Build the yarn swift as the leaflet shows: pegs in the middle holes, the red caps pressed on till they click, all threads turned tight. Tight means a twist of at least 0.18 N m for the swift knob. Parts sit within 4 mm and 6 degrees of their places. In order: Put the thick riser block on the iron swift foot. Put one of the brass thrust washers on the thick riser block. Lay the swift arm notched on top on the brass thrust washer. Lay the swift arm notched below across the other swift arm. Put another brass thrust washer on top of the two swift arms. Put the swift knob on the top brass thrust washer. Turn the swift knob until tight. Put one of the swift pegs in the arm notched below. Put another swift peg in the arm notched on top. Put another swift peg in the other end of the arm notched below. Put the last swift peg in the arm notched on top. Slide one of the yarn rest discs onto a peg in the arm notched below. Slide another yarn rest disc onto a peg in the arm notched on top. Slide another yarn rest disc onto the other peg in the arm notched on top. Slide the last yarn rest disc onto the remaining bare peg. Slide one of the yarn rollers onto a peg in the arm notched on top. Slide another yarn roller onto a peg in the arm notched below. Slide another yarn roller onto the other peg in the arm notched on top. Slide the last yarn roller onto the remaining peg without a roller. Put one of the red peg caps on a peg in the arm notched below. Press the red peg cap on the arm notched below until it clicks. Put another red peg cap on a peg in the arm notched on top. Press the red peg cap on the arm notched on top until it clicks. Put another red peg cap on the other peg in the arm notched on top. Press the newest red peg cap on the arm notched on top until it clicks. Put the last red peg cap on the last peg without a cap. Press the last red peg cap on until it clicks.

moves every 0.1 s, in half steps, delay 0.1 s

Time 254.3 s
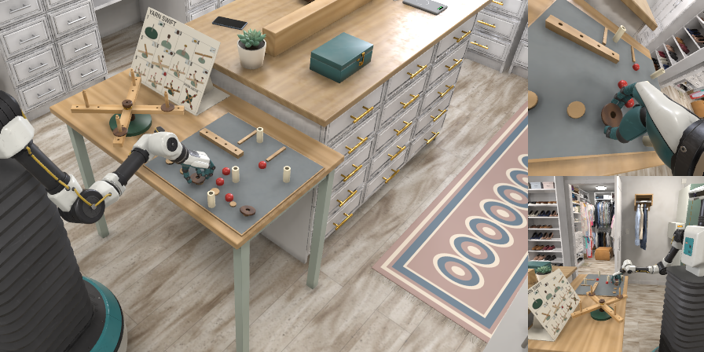C543 R453813580500600500588500548045t515516624i524576626m507575626r491540561l479539555e382771505

R481420519500484500500r500500497l500501498
R470412534500472500500
R463410543500466500500
R461414545500464500500i499491499r499501499l500501498
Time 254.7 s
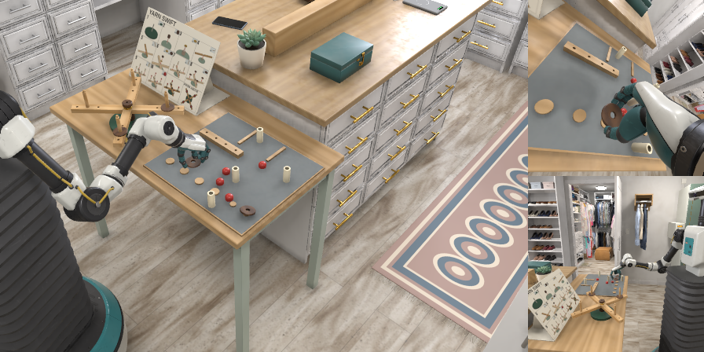C543 R448797585500600500580500560045t515516625i524576625m507575626r491540558l479540553e385769505

R467426539500468500500
R474442530500476500500
R483464517498486502500m499490497r500501499l500501499
R491482509
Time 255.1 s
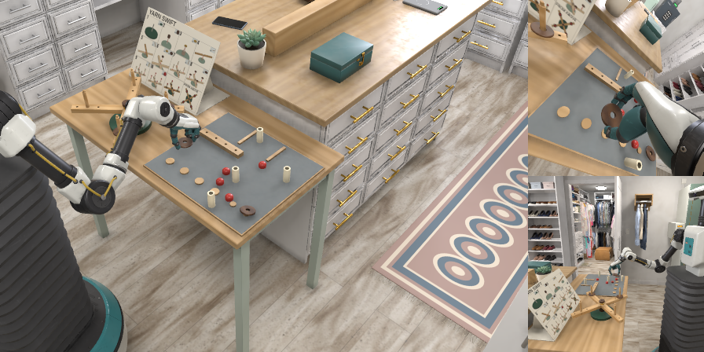C543 R443784592501600500567500575045t515516625i524576626m507575626r490541557l478541551e389767510

hold
Rm500491497r500502499
hold
B500500501
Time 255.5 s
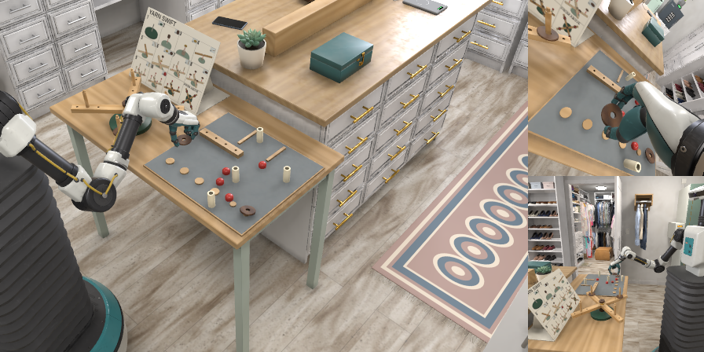C543 R442783593500600499565501576045t515516625i524576626m506575625r490542556l478542551e389766512

B500503508
B499509520
B499515535
B498520549
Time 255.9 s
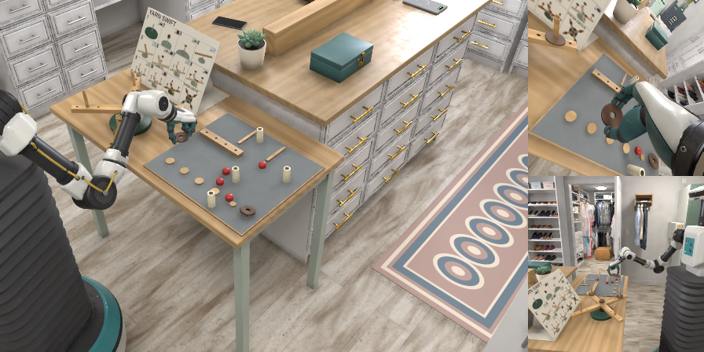C543 R438783599499600499562501578045t515516625i524576626m506575625r490543556l478542551e388766515

B498524559
B497527566
B497529571
B496530574
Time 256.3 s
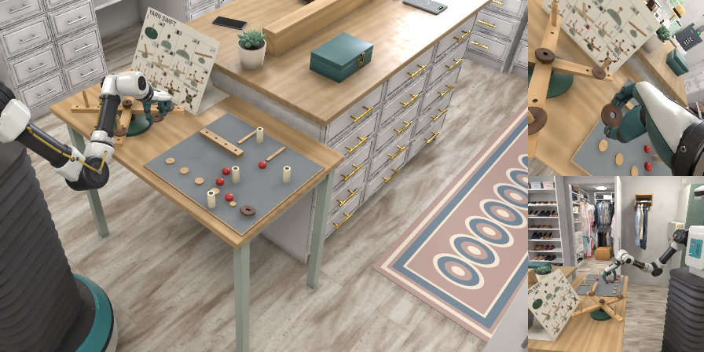C543 R411783626500600499547501588045t515516625i524576626m506575625r490543556l478542551e379767533

B496529572
B497527566
R498496496502500500500 B498524558
R500498498 B498519547
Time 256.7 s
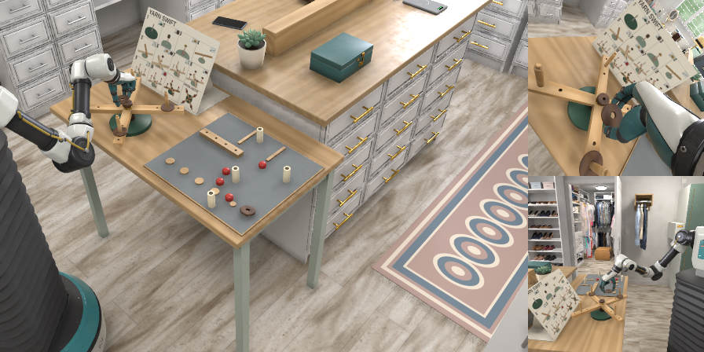C543 R377783650500600499528501596045t515516625i524576626m506575625r490543556l478542551e365766553

B499514534
B499508519
hold
hold
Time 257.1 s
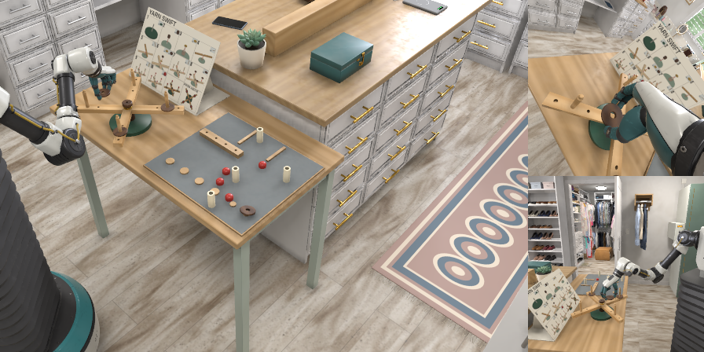C543 R361783658500600500520500598045t515516625i524576626m506575625r490543556l478542551e356766561

hold
hold
hold
hold
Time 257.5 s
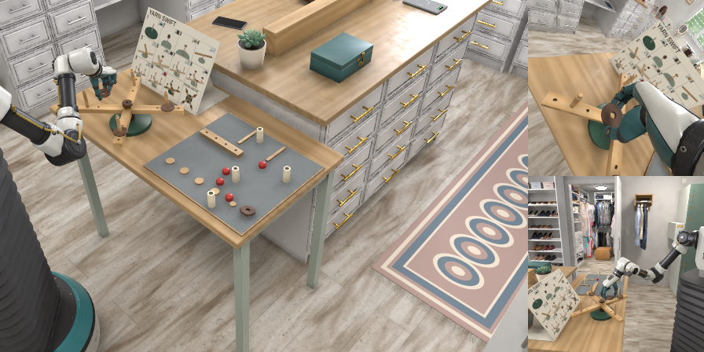C543 R362783658500600500520500598045t515516625i524576626m506575625r490543556l478542551e356766561

hold
hold
R482488505
R465478511
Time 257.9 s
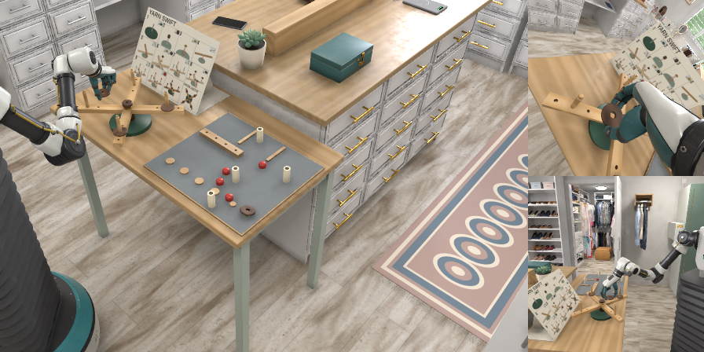C543 R361783658500600500520500598045t515516625i524576626m506575625r490543556l478542551e356767561

R451468516
R447466518
R451468518500498500500
R459474513
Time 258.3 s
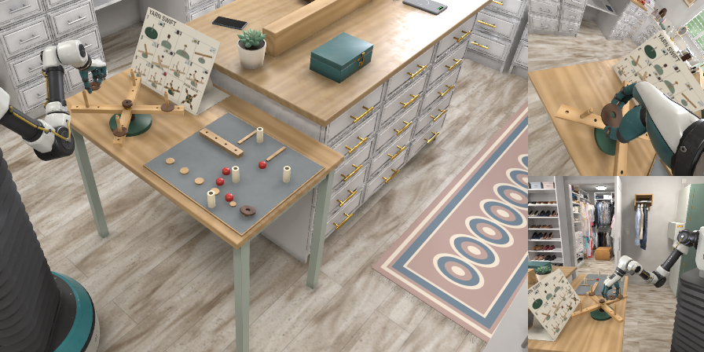C543 R352777662500600500520500598045t515516625i524576626m506575625r490543556l478542551e345769568

R471480510
R478484506
R486490503
hold
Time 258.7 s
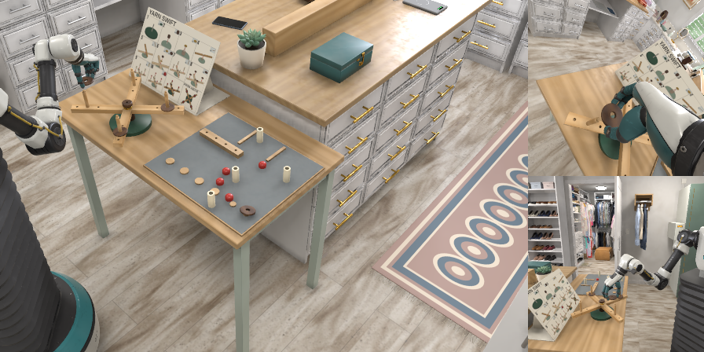C543 R346774664500600500519500598045t515516625i524576626m506575625r490543556l478542551e337769573

hold
hold
hold
R487514491
R479532486t500519497
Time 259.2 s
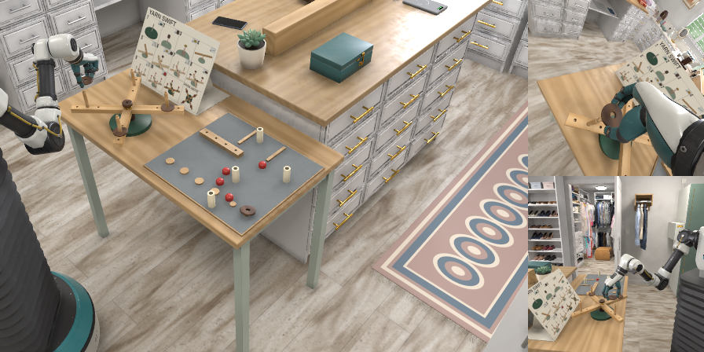C543 R346774664500600500519500598045t515516625i524576626m506575625r490543556l478542551e336769574

R479540486
R487532491
R494528494
R498526498
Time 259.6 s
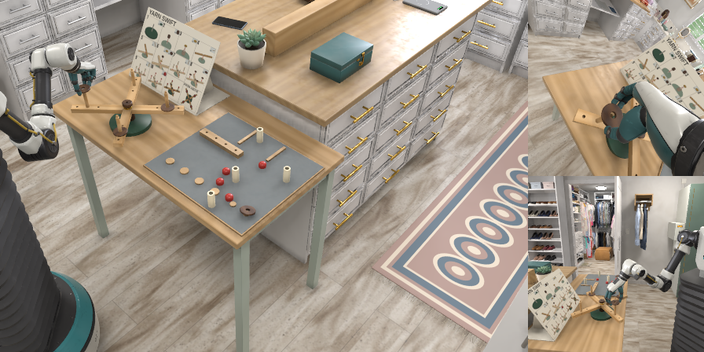C543 R342782662500600500519500598045t515516625i524576626m506575625r490543556l478542551e332772569

R500532500
R498544498
R498556498
R498562498
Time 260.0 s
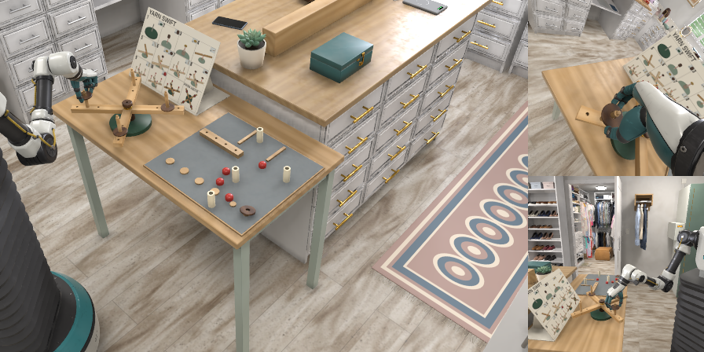C543 R343790662500600500519500598045t515516625i524576626m506575625r490543556l478542551e331773566

R498552498
R498536498
R498516500
hold
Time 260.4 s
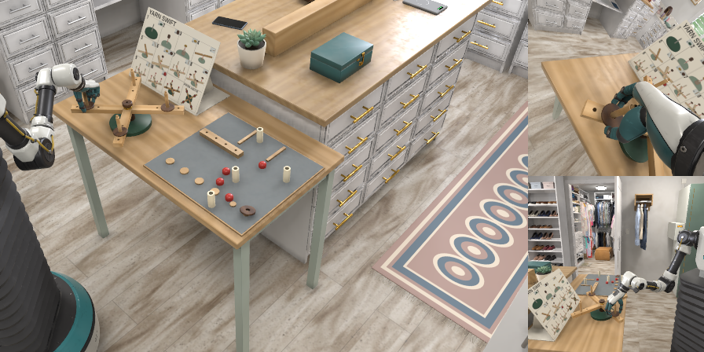C543 R343800662500600500519500598045t515516625i524576626m506575625r490543556l478542551e330775562

hold
R498496498t501514498i500494499m500493498
Rt500505500i500498500m500498500
R498494498t500499500i500501500m500501500
Rt500497500i500503500m500503500
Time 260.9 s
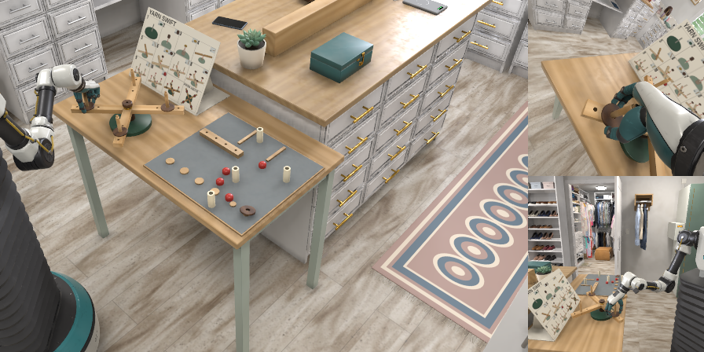C543 R343800662500600500519500598046t514515625i524576626m506576625r490543556l478542551e330775562

Rt500495500i500505500m500505500
Rt500491500i500510500m500511500r500498504l500498504
Rt500494500i500508500m500508500r500499504l500499503
R500496500t501497500r500498507l501498506
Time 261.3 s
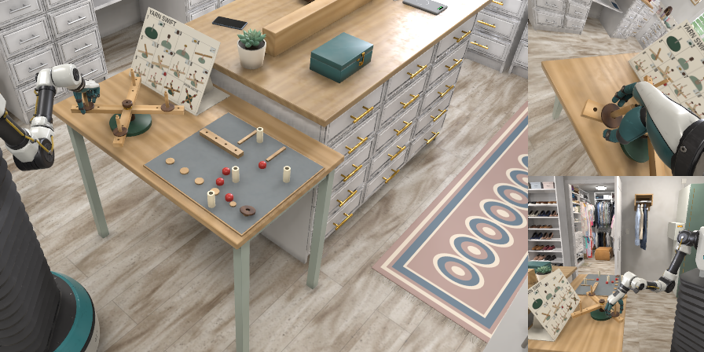C543 R342800662500600500519500598061t514508625i524584626m506584625r490542558l478540553e330775562

Ri500501500
R498482498r500500504l500500503
R498460498t500501500r500500502l500500502
R498432498r500500502l500500502
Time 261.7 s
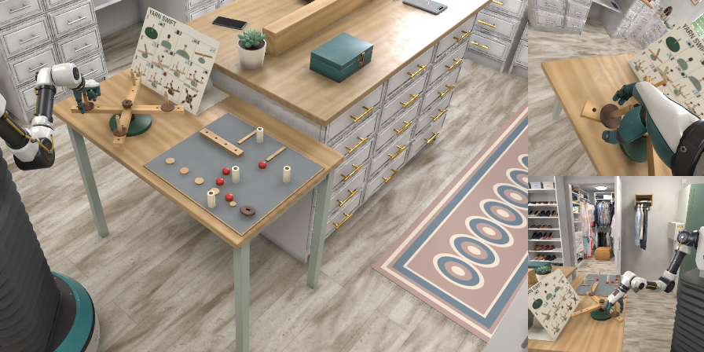C543 R343798662500600500519500598065t515507625i524587626m506586625r490541564l478540557e330775562

R498408498
R502398498500504500500r500500501
R510402497500508498500
R523428492498518496500
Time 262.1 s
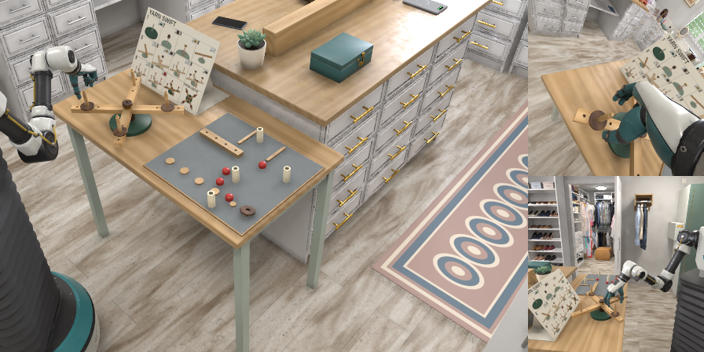C543 R343781661500600500521500598064t515507625i524587626m506586625r490541565l478539559e332772568

R539468489498528496500
R549500488498534496500
R553510486498534494500
R545508489498530494500
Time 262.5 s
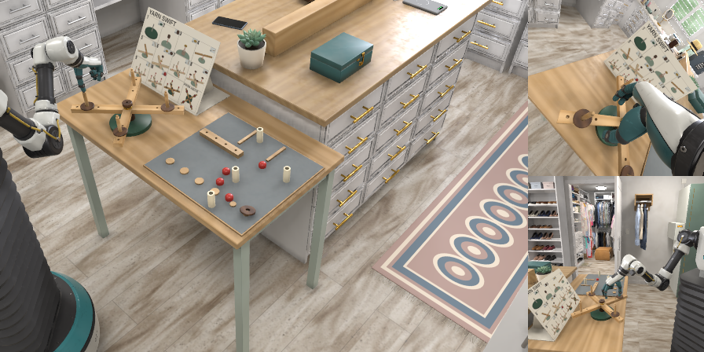C543 R352775660503600499540500592064t515507625i524587626m506586625r490541565l478539559e335770571

R531506492500524496500
R518502495500514498500
R506498496500506498500
hold
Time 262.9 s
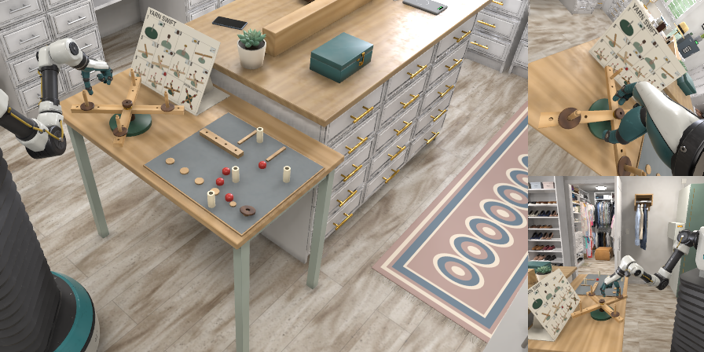C543 R359777658504600497552500585064t515507625i524587626m506586625r490541565l478539559e338770571

hold
hold
B500498497
B499493490
B497485479
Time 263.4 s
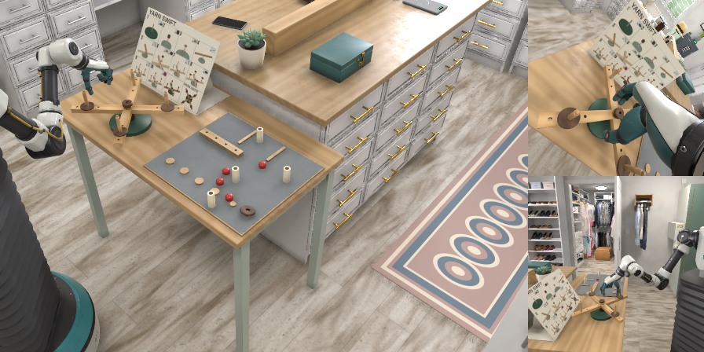C543 R359777658505600497553500585064t515507625i524587626m506586625r490541565l478539559e338770571

B494477468
B492470458
B491465450
B490461444
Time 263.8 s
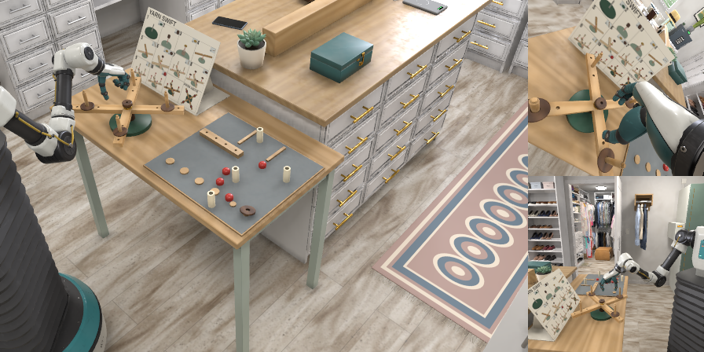C543 R379777648505600497560500580064t515507625i524587626m506586625r490541565l478539559e351770562

B489457439
B489456437
B489456436
B489458439
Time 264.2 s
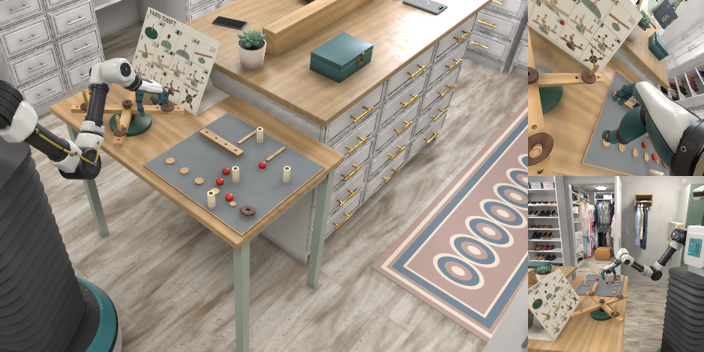C543 R416777623504600496573500568064t515507625i524587626m506586625r490541565l478539559e373770544

B489460443
B491464449
B493469457
B494476466
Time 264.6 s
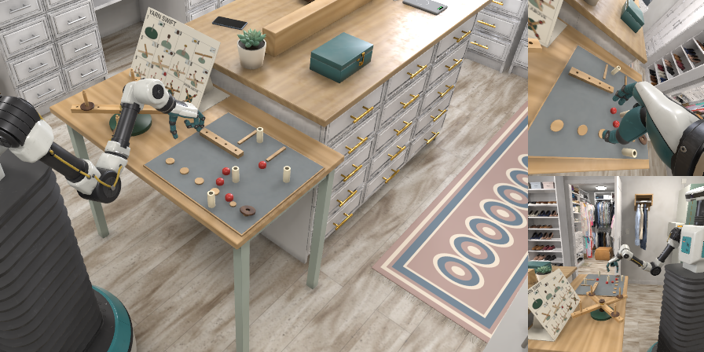C543 R447777593503600496584500554064t515507625i524587626m506586625r490541565l478539559e390770523

B496484476
B498492488
hold
hold
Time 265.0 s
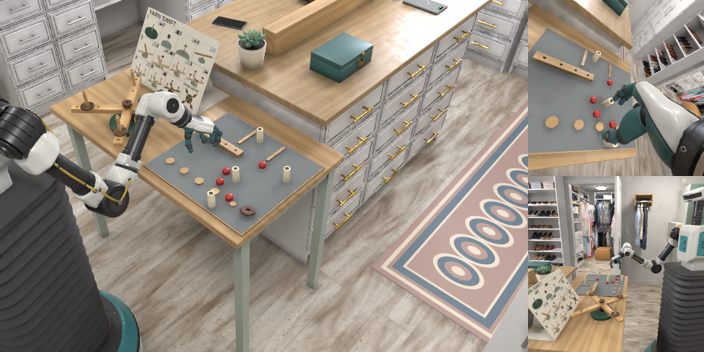C543 R459777577503600496588500548064t515507625i524587626m506586625r490541565l478539559e397770513

hold
hold
hold
hold
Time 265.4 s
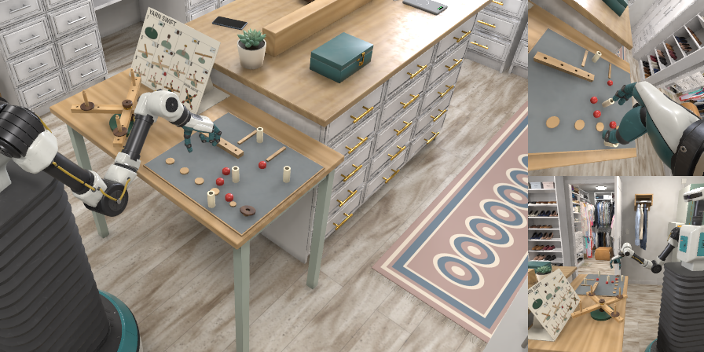C543 R458777578503600495588500548064t515507625i524587626m506586625r490541565l478539559e397770512

hold
hold
R505500492498508500500
R519506483498518500500
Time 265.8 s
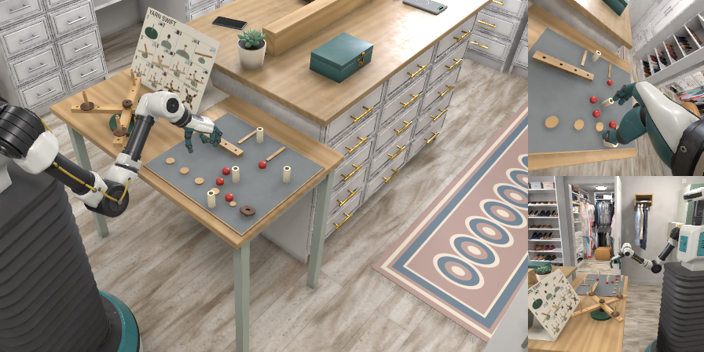C543 R459777578503600495588500548064t515507625i524587626m506586625r490541565l478539559e397770512

R530512472496526500500
R536516467494532500500
R539518465494534498500
R539518463494536498500
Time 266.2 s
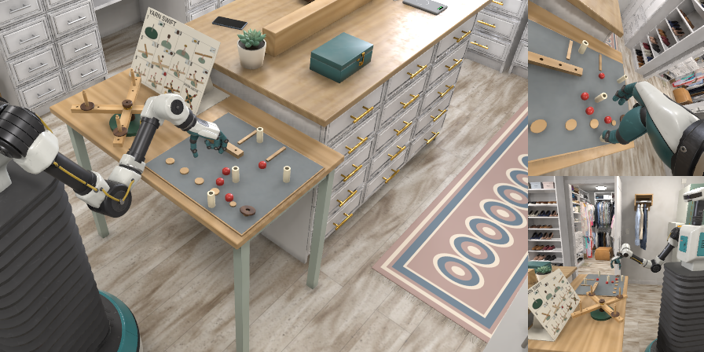C543 R464780573501600492595501532064t515507625i524587626m506586625r490541565l478539559e400769511

R539518463494536500500
R541518463494536500500
R539518465494536498500
R539518463494538498500
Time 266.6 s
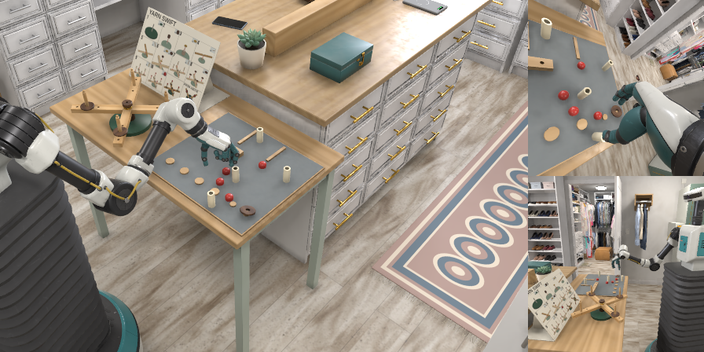C543 R473784565498599488600502507064t515507625i524587626m506586625r490541565l478539559e404767510

R539518463494536500500
R541518463494536500500
R541516463494536498500
R541516463494536498500
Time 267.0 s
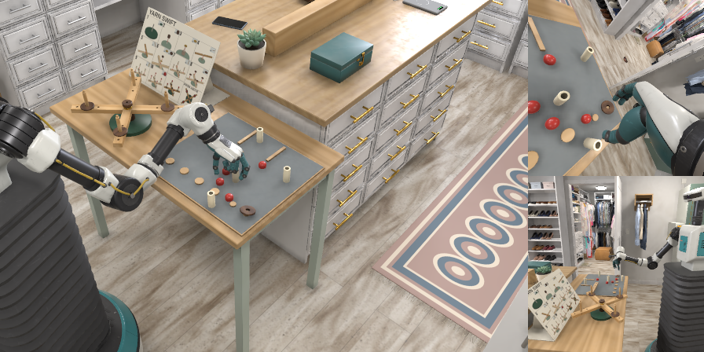C543 R482789558495599485598503481064t515507625i524587626m506586625r490541565l478539559e409763512

R539518463494536500500
R539518463494536500500
R536520465494532498500
R530524472496526498500
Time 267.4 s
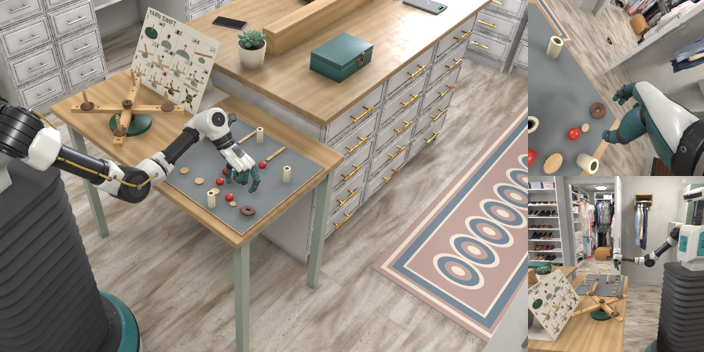C543 R491793550490598482590501456064t515507625i524587626m506586625r490541565l478539559e414758516

R517528483498516498500
R505526492
R498516498500502500500
hold
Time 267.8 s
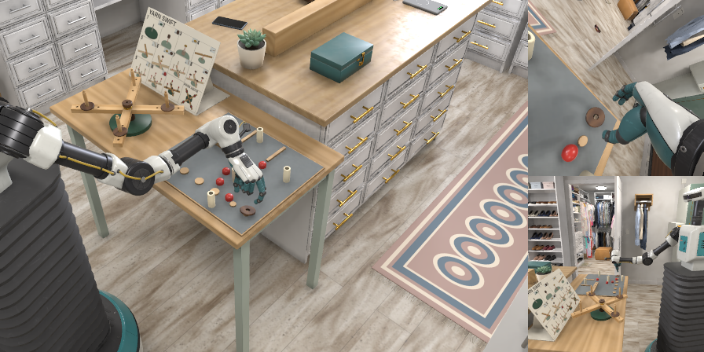C543 R496799546488598482583500445064t515507625i524587626m506586625r490541565l478539559e416755519

hold
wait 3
R496496498
hold
hold
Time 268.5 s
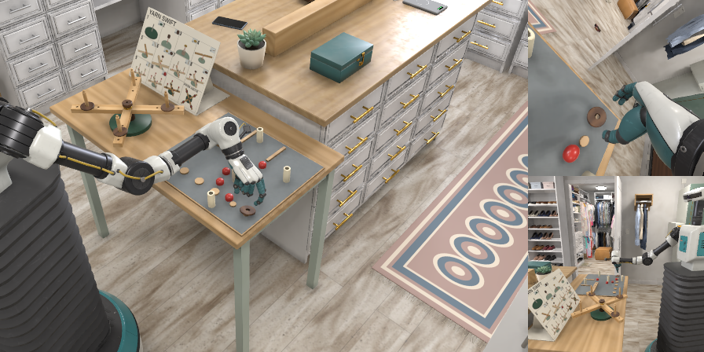C543 R495800546488598482583500444064t515507625i524587626m506586625r490541565l478539559e416755519

hold
R498518496
R498542496
R498556496
R498554500
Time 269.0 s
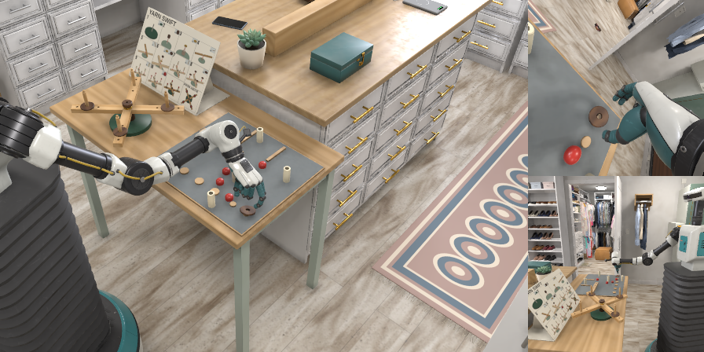C543 R495805546488598482583500444064t515507625i524587626m506586625r490541565l478539559e415755520

R498544498
R496530498500498498500
hold
R496502498
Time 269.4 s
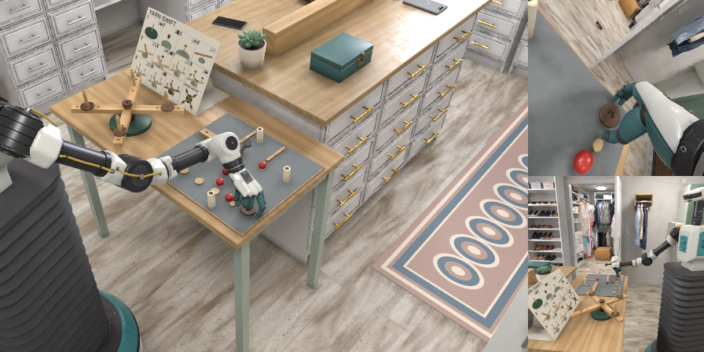C543 R496815546488598482583500445064t515507625i524587626m506586625r490541565l478539559e414755522

hold
hold
hold
Rt500504500i500496500m500495500
hold
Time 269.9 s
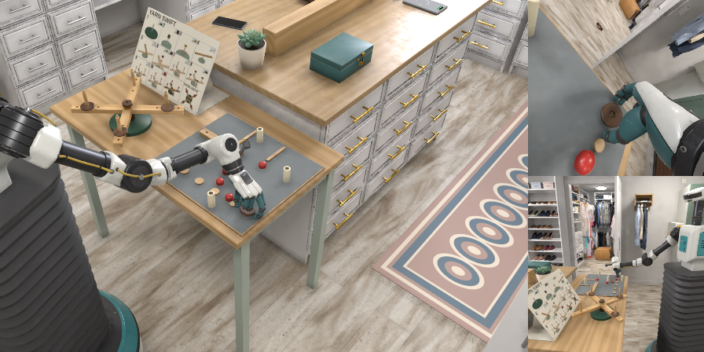C543 R495816545488598482584500445064t515507625i524587626m506586625r490541565l478539559e414755522

Rm500495500
Rt500503500i500496500m500495500
Rt500503500i500495500m500495500
Rt500504500m500495500
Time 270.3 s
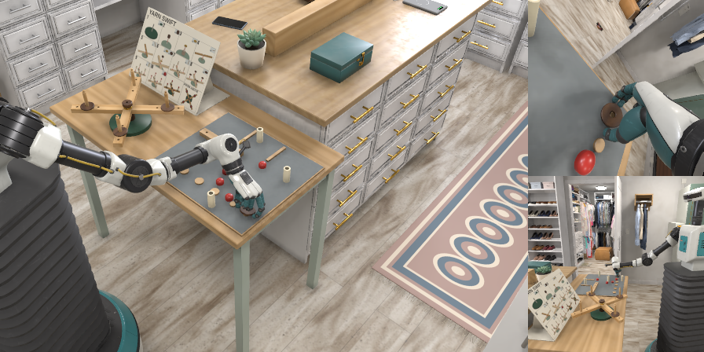C543 R495816545488598482584500445054t515512625i524582626m506579625r490541565l478539559e414755522

Rt500504500i500495500m500495500
Rt500504500i500495500m500495500
Rt500499500i500494500m501500500
Rt500501500i500499500m500499500
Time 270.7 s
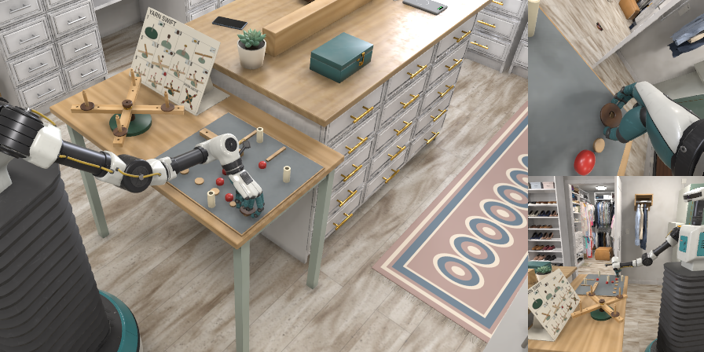C543 R495815545488598482584500445047t515514625i524577626m506575626r490541565l478539559e414755522

Rt500508499i499497499m500496499
Rt501516498i499494499m500493498r500500497l501500497
Rt501520496i499492498m500491497
Rt501518497
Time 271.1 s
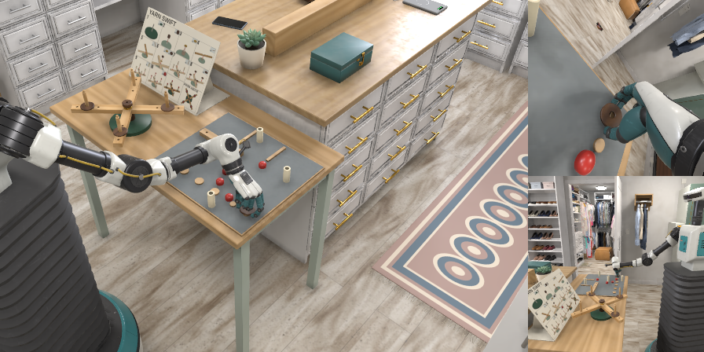C543 R495816545488598482584500445045t515515625i524576625m506574625r490541564l479539558e414755522

Rt501519497i499490499m500490498r500500497l500500498
Ri499490499l500500498
Rr500500497l500501498
Rm500490497r500500497l501501498
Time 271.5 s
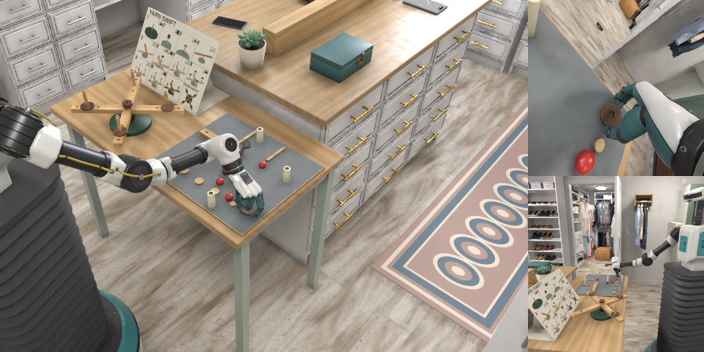C543 R495816545488598482584500445044t515515624i524576626m506574626r490541561l479539555e414755522

hold
R498494500r500501497l500501498
R498482500
R498466500
R498448500502502498500r499501499l500501499
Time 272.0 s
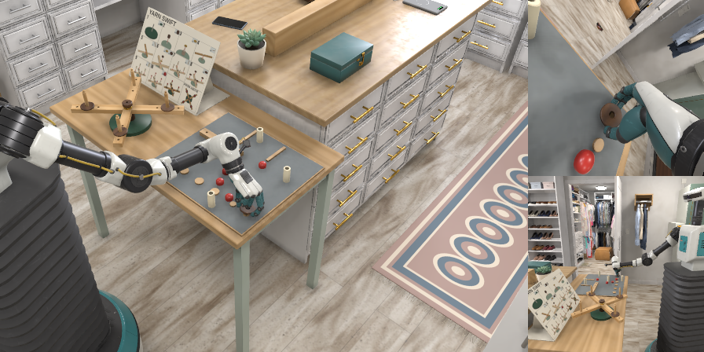C543 R496814546488598482584500445044t515515624i524576626m507574626r491541557l479541552e414755522

R498434504504502498500
R499418512508506493500
R501406520513508489500
R502400526517510487500
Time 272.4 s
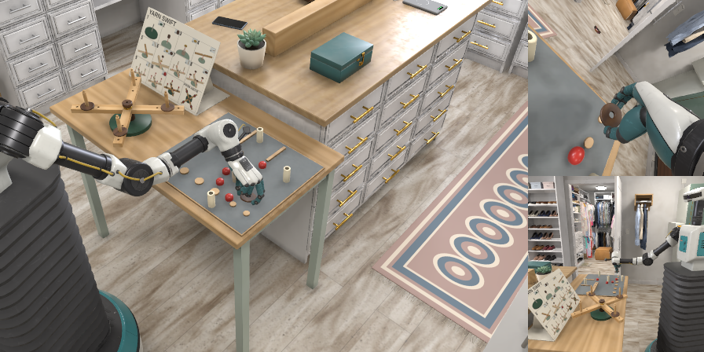C543 R496800548491599486582499443044t515515624i524576626m507574626r490542556l478542551e415756519

R502400528517510487500
R502404528517510489500
R502412526515508489500
R499430520511506491500
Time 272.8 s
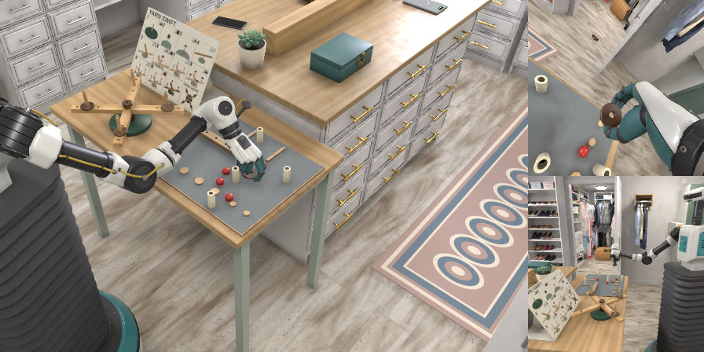C543 R497781554500600499578499437044t515515624i524576626m507574626r490542556l478542551e417753519

R499450512508504493500
R498472506
R498488502502502500500
hold
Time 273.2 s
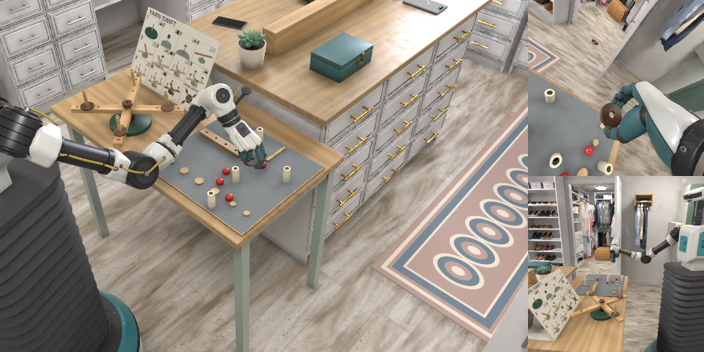C543 R498772557504600504576499435044t515515624i524576626m507574626r490542556l478542551e419751521

hold
hold
B501501503
B502503510
B504506521
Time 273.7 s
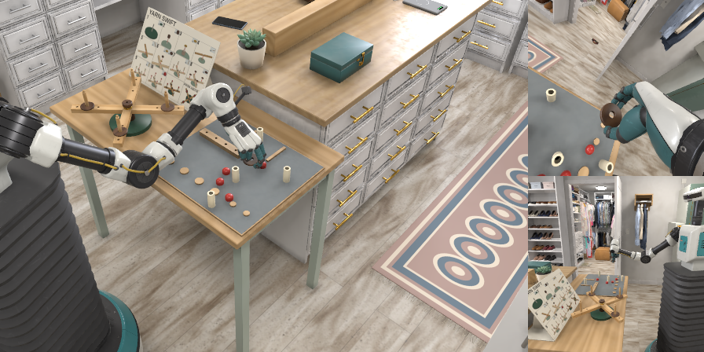C543 R497772558503600504576500435044t515515624i524576626m507574626r490542556l478542551e419751522

B507509533
B509512544
B511515554
R496496500500500498500 B512518562
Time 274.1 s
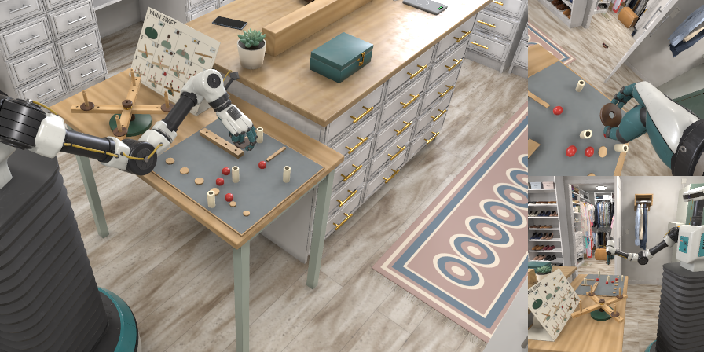C543 R489772582503600504583500444044t515515624i524576626m507574626r490542556l478542551e415751535

B513520568
B514521573
B514522576
R500496498 B515523579
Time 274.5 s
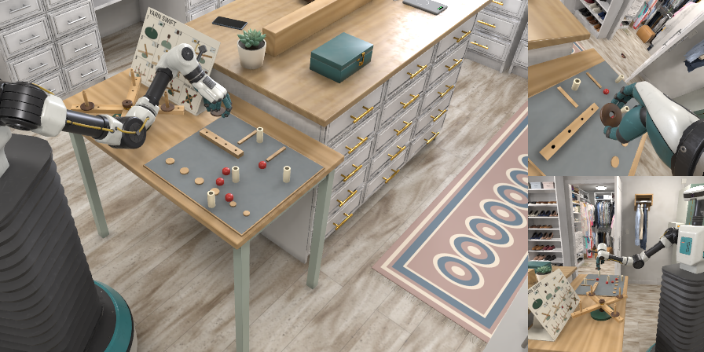C543 R464772624503600505593499462044t515515624i524576626m507574626r490542556l478542551e403751561

B515523579
B515523578
B514521573
B513520568
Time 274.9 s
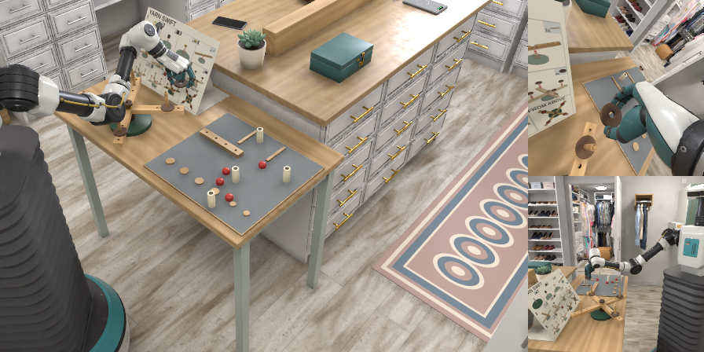C543 R428772664501600505599499485044t515515624i524576626m507574626r490542556l478542551e383751589

B512518561
B510515553
B508512544
B506509533
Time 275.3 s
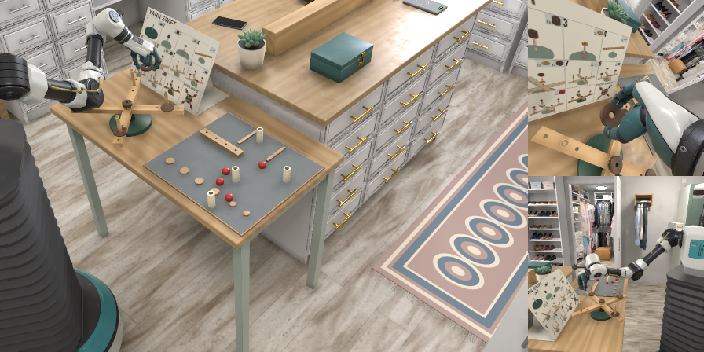C543 R395772688501600505600499502044t515515624i524576626m507574626r490542556l478542551e363751607

B504506521
B502503510
hold
hold
